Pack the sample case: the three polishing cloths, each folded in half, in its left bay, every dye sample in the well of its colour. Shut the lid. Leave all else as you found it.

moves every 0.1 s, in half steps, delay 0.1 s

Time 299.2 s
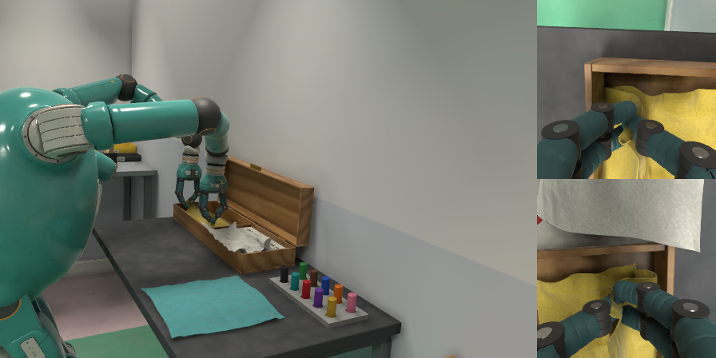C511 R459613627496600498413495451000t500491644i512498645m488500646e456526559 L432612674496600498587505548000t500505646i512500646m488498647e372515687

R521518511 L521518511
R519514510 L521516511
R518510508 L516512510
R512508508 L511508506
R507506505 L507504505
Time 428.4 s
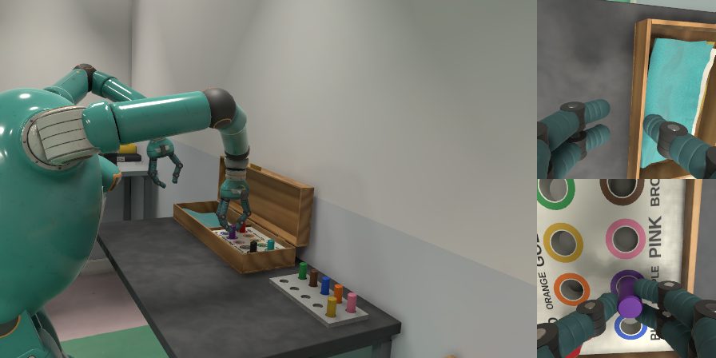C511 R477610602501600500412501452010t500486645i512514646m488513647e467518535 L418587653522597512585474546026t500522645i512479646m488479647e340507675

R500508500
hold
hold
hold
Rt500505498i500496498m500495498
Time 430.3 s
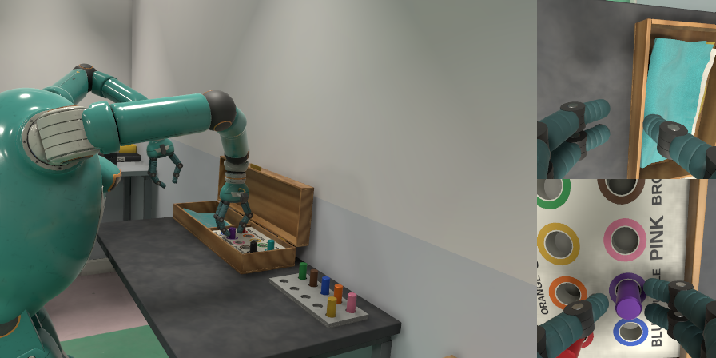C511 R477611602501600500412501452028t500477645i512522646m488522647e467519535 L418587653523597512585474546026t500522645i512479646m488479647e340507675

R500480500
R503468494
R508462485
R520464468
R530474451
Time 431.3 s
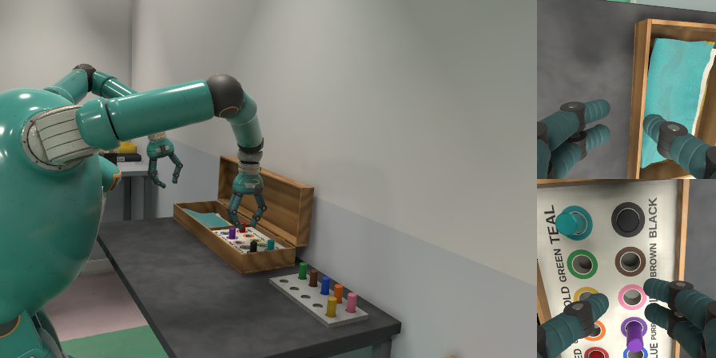C511 R489601582500600501412501452028t500477645i512522646m488522647e472510516 L418587653523597512585474546026t500522645i512479646m488479647e340507675

R538496434
R540496432
R542498433
R540498434
R540500434
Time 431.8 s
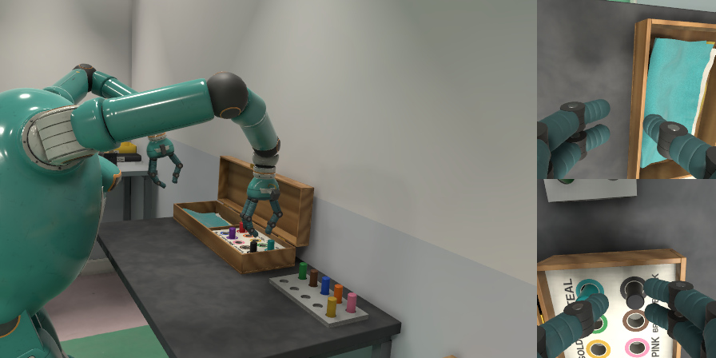C511 R500600564500600500412500452028t500477645i512522646m488522647e475509501 L418587653523597512585474546026t500522645i512479646m488479647e340507675

R540500434e500496454
R540500434
R540498436
R540502434
R540500434
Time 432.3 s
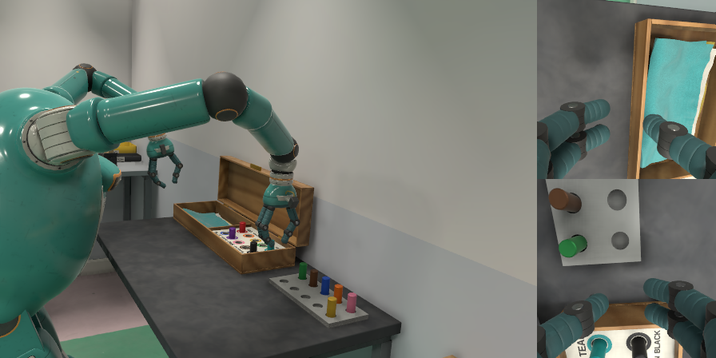C511 R510600546500600500412500452028t500477645i512522646m488522647e475510488 L418587653522597512585474546026t500522645i512479646m488479647e340507675

R540500434
R540500432
R542502433
R542504433
R540504434
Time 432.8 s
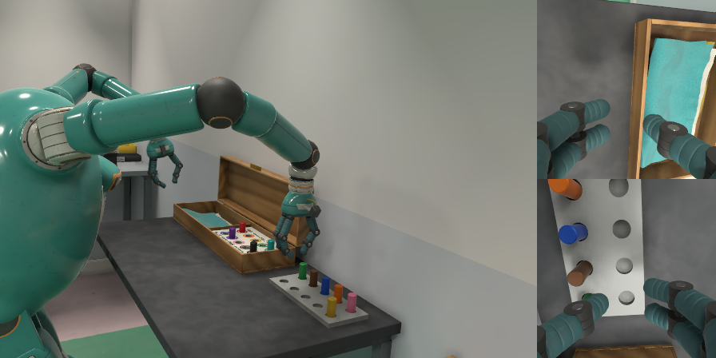C511 R521600528500600500412500452028t500477645i512522646m488522647e474512478 L418587653523597512585474546026t500522645i512479646m488479647e340507675

R538504434
R538504436e496506481
R538504438
R537504442500500498500
R535508442
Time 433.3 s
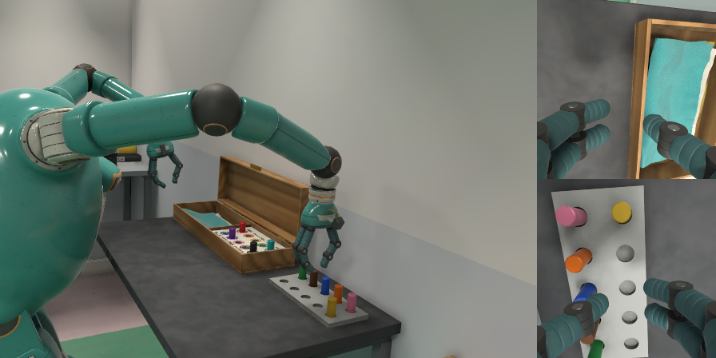C511 R532601510500600500412500452028t500477645i512522646m488522647e473515472 L418587653523597512585474546026t500522645i512479646m488479647e340507675

R533510446
R527520457
R522530466
R515528478
R510520485
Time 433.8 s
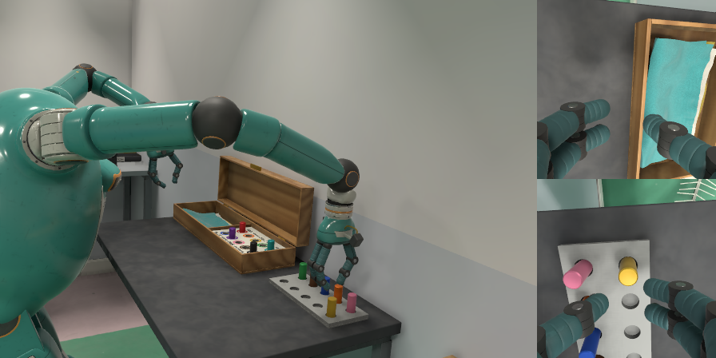C511 R538607499500600500412500452028t500477645i512522646m488522647e474521472 L418587653522597512585474546026t500522645i512479646m488479647e340507675

R505510493
hold
hold
R500504500
R500508500
R500512498
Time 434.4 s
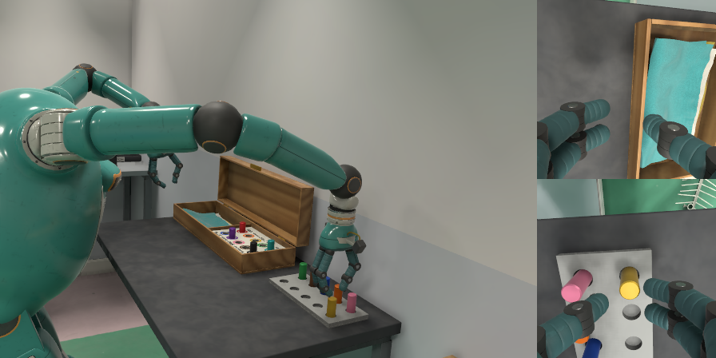C511 R539609498500600500412500452028t500477645i512522646m488522647e475523472 L418587653523597512585474546026t500522645i512479646m488479647e340507675

R500514498
R498518498
R498520500
R500520500
R502518500
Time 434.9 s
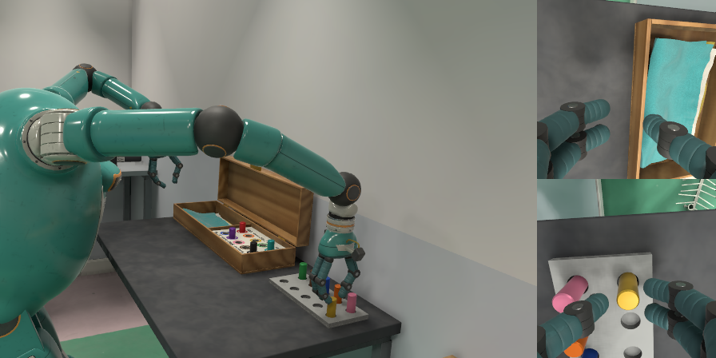C511 R539613498500600500412500452028t500477645i512522646m488522647e475525472 L418587653522597512585474546026t500522645i512479646m488479647e340507675

R500514500
R500508500
R500504500
hold
hold
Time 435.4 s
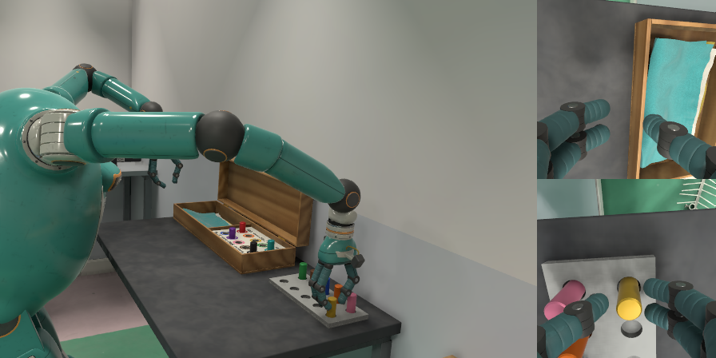C511 R539616498500600500412500452028t500477645i512522646m488522647e475527473 L418587653523597512585474546026t500522645i512479646m488479647e340507675

hold
Rt500504500i500496500m500494499
hold
Rt500504500i500496500
Rt500504500i500496500m500495500
Rt500504500i500496500
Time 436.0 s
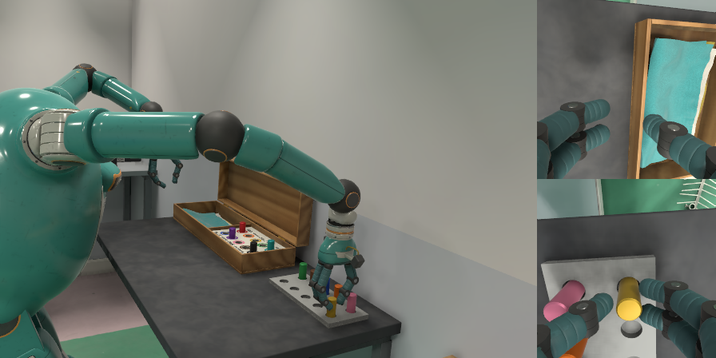C511 R539616498500600500412500452018t500482645i512517646m488516646e475527473 L418587653522597512585474546026t500522645i512479646m488479647e340507675

Rt500504500i500496500m500496500
Rt500499500i500496500m500501500
Rt500499500i500496500
Ri500496500
Ri500495500
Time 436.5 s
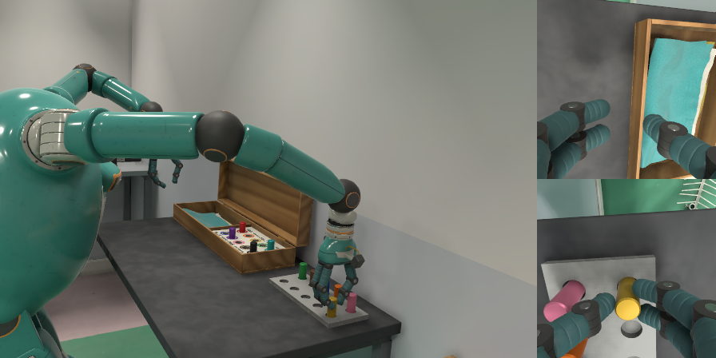C511 R539616498500600500412500452015t500482646i512512646m488516647e475527473 L418587653522597512585474546026t500522645i512479646m488479647e340507675

Ri500495500
Ri500499500
Rt500504499i500499499m500497499
Rt500506498i500498498m500495498
Rm500496499
